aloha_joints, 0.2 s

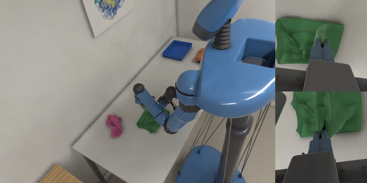R joints -46 -1 126 -16 -103 40, 393 25 956, 44 7 -90, 1 -100 -7, 4. L joints -18 18 103 10 -107 24, 536 25 956, 17 -24 -95, 1 -97 24, 4. Torso joints 705. Base. Camera -172 848 2086, 49 -55 -68, -83 -54 -16
[-0.319, 0.317, 1.802, 0.181, -1.867, 0.425, 0.04, -0.809, -0.023, 2.200, -0.281, -1.794, 0.697, 0.04, 0.705, 0.000, 0.000, 0.000]

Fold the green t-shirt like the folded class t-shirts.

[-0.291, 0.298, 1.796, 0.201, -1.844, 0.402, 0.00, -0.829, -0.010, 2.156, -0.286, -1.778, 0.720, 0.00, 0.704, 0.000, 0.000, 0.000]
